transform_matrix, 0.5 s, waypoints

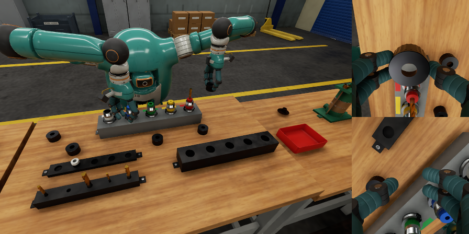R 453 -97 148, -1 -3 -100, -72 -70 3, 28, tips 0 -23 145, 12 22 146, -12 22 146. L 342 292 174, 0 0 -100, 100 0 0, 38, tips 0 27 145, 12 -27 146, -12 -27 146. Base. Camera 969 -61 549, -74 22 -63, 26 96 3
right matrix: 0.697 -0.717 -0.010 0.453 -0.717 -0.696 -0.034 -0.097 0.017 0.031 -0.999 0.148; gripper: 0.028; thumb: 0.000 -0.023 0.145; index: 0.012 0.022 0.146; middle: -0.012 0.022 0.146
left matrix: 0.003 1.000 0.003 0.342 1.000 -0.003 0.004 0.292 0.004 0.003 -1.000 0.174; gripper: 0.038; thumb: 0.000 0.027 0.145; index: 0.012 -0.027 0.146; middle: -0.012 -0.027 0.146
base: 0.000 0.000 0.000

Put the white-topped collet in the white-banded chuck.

right matrix: 0.686 -0.728 -0.002 0.513 -0.728 -0.686 -0.009 -0.263 0.005 0.007 -1.000 0.097; index: 0.012 0.023 0.146
left matrix: -0.390 0.921 0.001 0.356 0.921 0.390 -0.004 0.193 -0.004 -0.001 -1.000 0.233; gripper: 0.023; thumb: 0.000 -0.002 0.133; index: 0.012 -0.004 0.138; middle: -0.012 -0.003 0.139
